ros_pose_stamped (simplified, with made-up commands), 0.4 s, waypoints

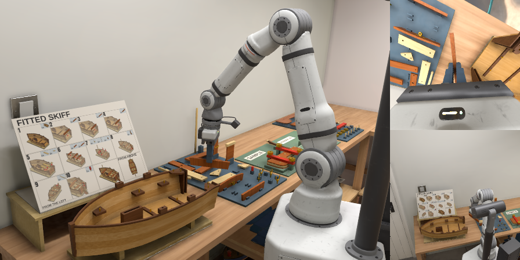R 443 -149 172, 0 -1 -100, -15 99 -1, 6. Camera 46 1097 698, 33 -89 -30, -93 -36 4
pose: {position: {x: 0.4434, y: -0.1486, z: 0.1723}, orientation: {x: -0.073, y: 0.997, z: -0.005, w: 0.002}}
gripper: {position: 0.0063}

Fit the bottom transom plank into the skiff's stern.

pose: {position: {x: 0.4503, y: -0.0517, z: 0.1985}, orientation: {x: 0.174, y: 0.985, z: -0.001, w: 0.001}}
gripper: {position: 0.0001}
